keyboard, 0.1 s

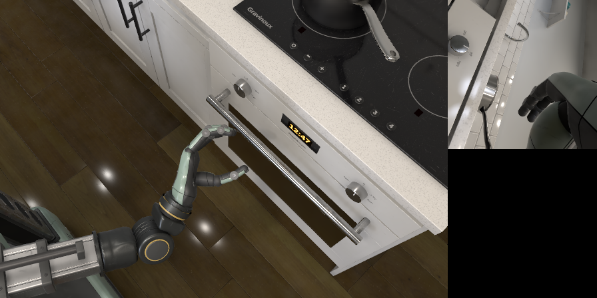R 19 722 309, 95 -19 25, -31 -41 86, 58, tips 15 10 125, 21 83 126, 4 83 125, -12 84 122. Camera 1634, 0 92 40, 100 0 0

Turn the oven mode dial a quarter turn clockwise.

> a5 f8 w11 k8 q1 l3
